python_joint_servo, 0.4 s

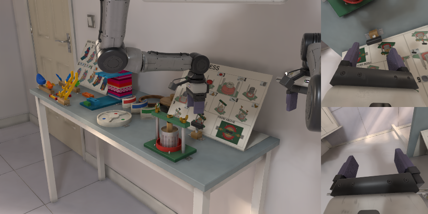R joints -38 2 0 142 0 -105 34, 158 -248 248, -1 -4 -100, 54 84 -4, 94. L joints 19 25 -56 94 30 -85 -7, 384 126 133, 0 0 -100, 85 53 0, 72. Torso joints 730. Base. Camera -732 -133 549, 88 32 -34, 34 -94 0
right.servo_j([-0.658, 0.043, 0.002, 2.473, -0.006, -1.827, 0.593])
right.gripper.move(0.094)
left.servo_j([0.338, 0.434, -0.985, 1.637, 0.524, -1.485, -0.114])
left.gripper.move(0.072)
torso.move(0.730)
base.move(0.000, 0.000, 0.000)

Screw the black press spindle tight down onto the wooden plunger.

right.servo_j([-0.658, 0.043, 0.002, 2.473, -0.005, -1.826, 0.593])
left.servo_j([0.265, 0.325, -0.861, 1.510, 0.412, -1.453, 0.264])
base.move(0.000, 0.000, -0.001)
